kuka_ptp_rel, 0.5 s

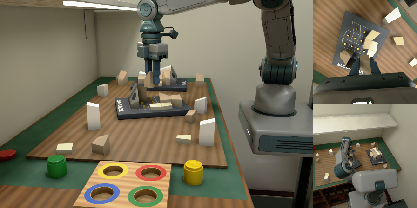R joints -74 45 -82 101 46 78 117, 507 166 126, -2 -1 -100, -71 71 1, 29. Torso joints 390. Base. Camera 372 1103 334, 13 -95 -30, -99 -13 0

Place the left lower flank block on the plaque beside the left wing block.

PTP_REL {A1 4.78, A2 2.77, A3 -4.36, A4 2.51, A5 3.49, A6 1.46, A7 15.29}
GRIP(0.0)
SET_torso({t1 -0.9})
